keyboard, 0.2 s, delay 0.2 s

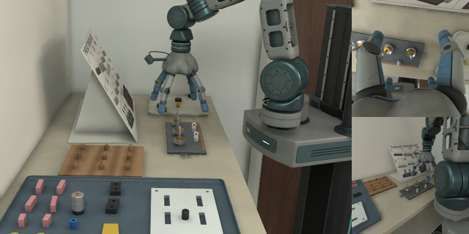R 25 411 1380, 0 100 0, 55 0 83, 160, tips 0 -92 158, 95 0 157, 0 92 158, -94 0 157. Base. Camera 504, 1 32 95, 100 -4 0

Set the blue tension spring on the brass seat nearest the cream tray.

> a2 r1 w15 x17 thumb 0 7 0 index -7 0 0 middle 0 -5 1 ring 6 0 0
